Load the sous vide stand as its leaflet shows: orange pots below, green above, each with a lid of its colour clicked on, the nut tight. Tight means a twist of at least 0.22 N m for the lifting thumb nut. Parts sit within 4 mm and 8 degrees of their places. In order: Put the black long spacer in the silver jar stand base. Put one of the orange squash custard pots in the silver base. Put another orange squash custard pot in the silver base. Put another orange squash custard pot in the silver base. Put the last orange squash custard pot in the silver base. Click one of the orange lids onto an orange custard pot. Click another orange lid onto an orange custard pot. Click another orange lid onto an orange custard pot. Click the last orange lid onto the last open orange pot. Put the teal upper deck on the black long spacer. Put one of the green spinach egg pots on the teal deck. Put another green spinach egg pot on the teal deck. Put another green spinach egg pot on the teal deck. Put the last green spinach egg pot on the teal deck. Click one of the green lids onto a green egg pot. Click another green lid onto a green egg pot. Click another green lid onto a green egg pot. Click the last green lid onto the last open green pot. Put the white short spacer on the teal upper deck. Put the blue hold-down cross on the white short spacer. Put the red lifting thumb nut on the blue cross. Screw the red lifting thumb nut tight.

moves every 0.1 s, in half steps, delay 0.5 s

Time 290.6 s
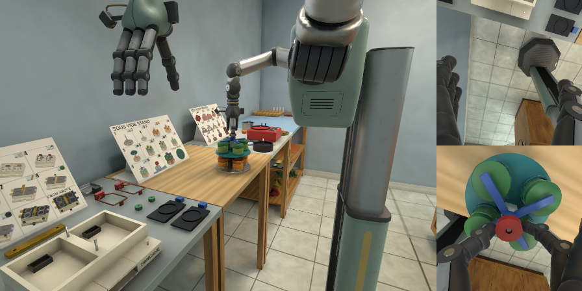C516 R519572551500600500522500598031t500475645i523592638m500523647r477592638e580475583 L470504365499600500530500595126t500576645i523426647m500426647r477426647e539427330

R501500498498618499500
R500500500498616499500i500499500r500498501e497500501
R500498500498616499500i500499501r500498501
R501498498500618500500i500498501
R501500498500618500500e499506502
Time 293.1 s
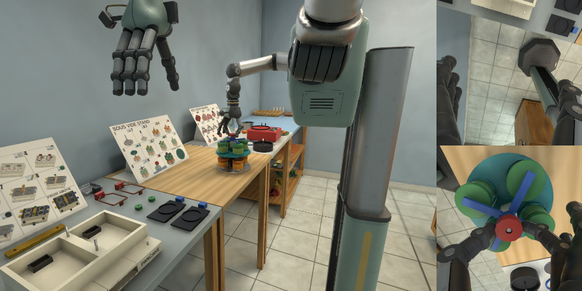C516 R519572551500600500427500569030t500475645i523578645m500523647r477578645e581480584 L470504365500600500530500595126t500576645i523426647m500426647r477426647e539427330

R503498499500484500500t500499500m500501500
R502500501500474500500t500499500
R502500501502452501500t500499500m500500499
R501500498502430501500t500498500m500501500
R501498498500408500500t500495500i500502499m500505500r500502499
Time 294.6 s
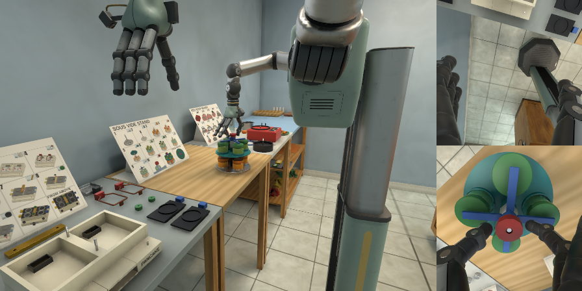C516 R520572550500600500421500439043t500468645i523595636m500529647r477595636e581479584 L470504365499600500530500595126t500576645i523426647m500426647r477426647e539427330

R503500499503386499500r500503497e494494499
R503498499502386501500r500501499
R503498499502386501500e498494499
R503498499502386501500
R500498500502386501500e495492497
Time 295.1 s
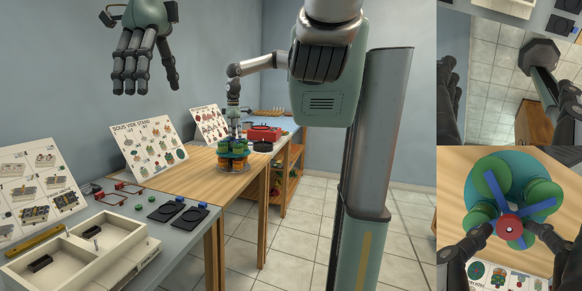C516 R519572550500600500527500404043t500469645i523598633m500529647r477601631e581479584 L470504365499600500530500595126t500576645i523426647m500426647r477426647e538427330

R500500500500388500500
R501498498502388501500
R503498499502402501500e496492498
R503498499502420501500
R503498499500454500500
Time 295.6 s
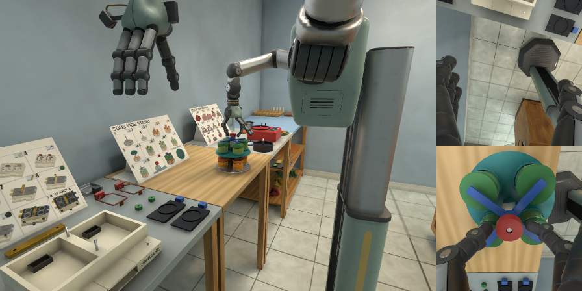C516 R520572550500600500598500479043t500469645i523598633m500529647r477603629e580477583 L470504365499600500530500595126t500576645i523426647m500426647r477426647e538427330

R503500499500484500500
hold
hold
Rt500503500m500497500
Rt500506500m500494500
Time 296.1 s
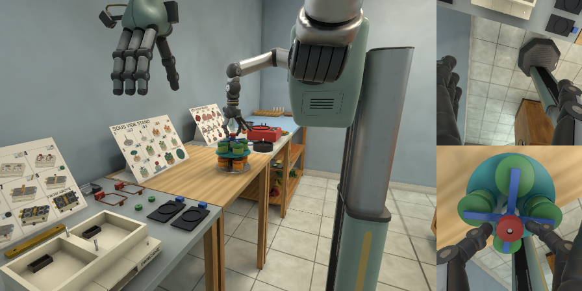C516 R519572550500600500578500562043t500469645i523598633m500529647r477603629e580476583 L470504365499600500530500595126t500576645i523426647m500426647r477426647e538427330

hold
Rt500506500m500494500
Rt500506500m500499500
Rt500502499m500497499
Rt500509497i500503497m500485495r500497503
Rt500516494i500499500m500472489r500494505
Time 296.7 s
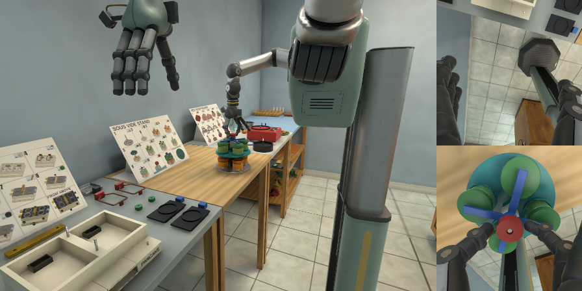C516 R519572551500600500576500565037t500472645i523598633m500526647r477603629e580476583 L470504365499600500530500595126t500576645i523426647m500426647r477426647e538427330

R503498499500506500500t500521491i500497503m500466484r500494505
R504498497500534500500t500521492i500496503m500467485r500494505
R504498497500564500500i500496503r500494505
R504498497498584499500t500519493i500496503m500470487r500494505
R504498497498596499500t500521492i500495503m500467486r500493505e496498498
R504498497500604500500i500497502
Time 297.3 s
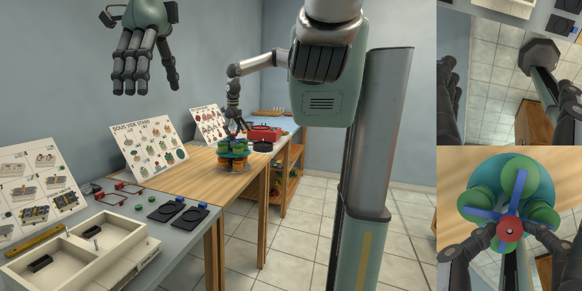C516 R519572551500600500577500564030t500476645i523596635m500523647r477599632e580476583 L470504365499600500530500595126t500576645i523426647m500426647r477426647e538427330

R504498497500602500500
R504498497497602501500i500497502r500498501
R504498497497602501500i500497501r500498501e500500500
R502498496500602500500
R502498496500602500500i500499501r500497502
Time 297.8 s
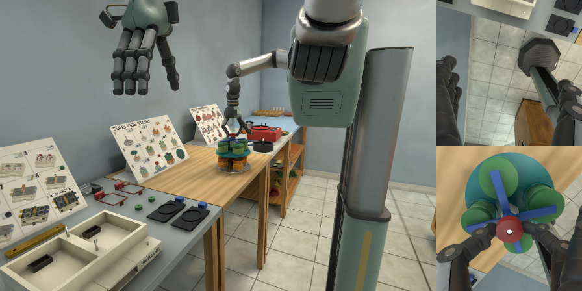C516 R519573551500600500600500500029t500476645i523589640m500523646r477591639e580477583 L470504365500600500530500595126t500576645i523426647m500426647r477426647e539427330

R501498498500600500500i500495502r500496502
R501498498498602499500
R501498498499602502500i500499500r500498501e498500499
R500498500499596502500i500497501r500498501
R500498500500582500500
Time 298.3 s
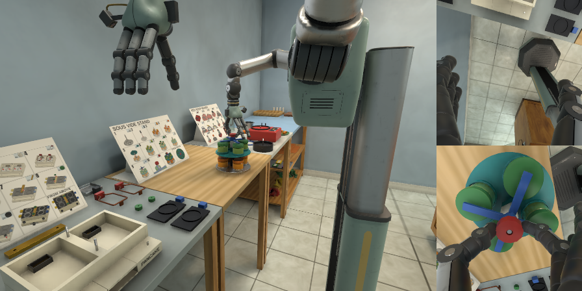C516 R520573551500600500556500417029t500476645i523585642m500523647r477587641e581478584 L470504365499600500530500595126t500576645i523426647m500426647r477426647e538427330

R500498500500564500500
R502498501500556500500
R502498501498552499500e500496500
R502498501500554500500
R502498501500554500500
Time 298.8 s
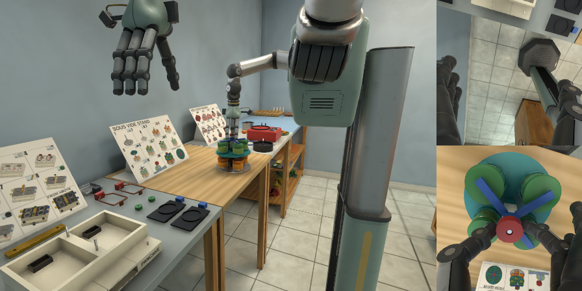C516 R520573550500600500468500405029t500476645i523581644m500523647r477583643e581479584 L470504365499600500530500595126t500576645i523426647m500426647r477426647e538427330

R502498501500554500500
R502498501500552500500
R502498501500554500500
R502498501499552502500
R504498500500538500500e500496500
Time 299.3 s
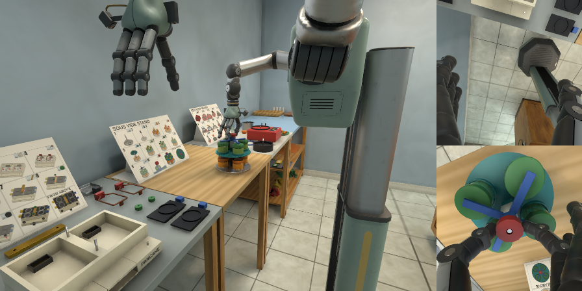C516 R520573550500600500425500434029t500476645i523579645m500523647r477582644e580479584 L470504365500600500530500595126t500576645i523426647m500426647r477426647e539427330

R503498499500524500500
R503498499500520500500
R503498499500500500500
hold
hold
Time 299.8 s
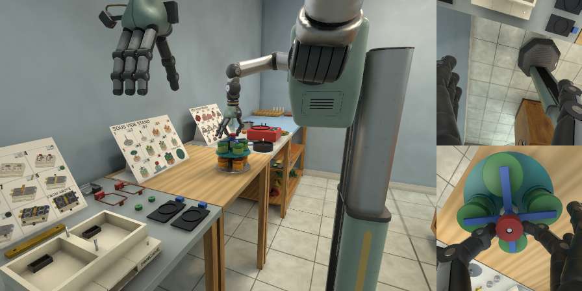C516 R520573551500600500403500476029t500476645i523579645m500522647r477582644e581480584 L470504365499600500530500595126t500576645i523426647m500426647r477426647e539427330

hold
hold
Rt500518493i500499501m500471487r500499500
Rt500508498i500499500m500486496
Rt500499500i500500499m500500501r500501500
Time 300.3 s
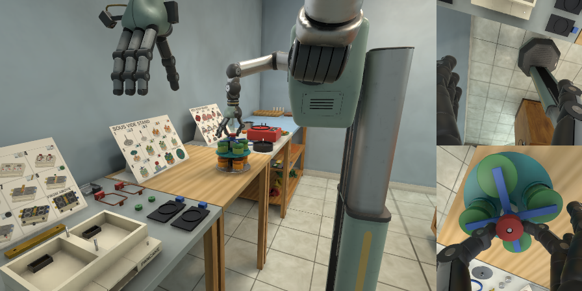C516 R520573551500600500402500481029t500476645i523578645m500523647r477581644e581480584 L470504365499600500530500595126t500576645i523426647m500426647r477426647e539427330

Ri500501500m500501500r500501500
Rt500499500i500501500
Rm500500499
Rt500498500m500501500
Rt500494500i500504498m500505500r500504498
Rt500489500i500514492m500509500r500511493
Rt500488500i500518489m500511499r500515490
Rt500490500m500509499r500513491
Ri500511492r500510493
Ri500507494r500507494
Ri500505496m500501500
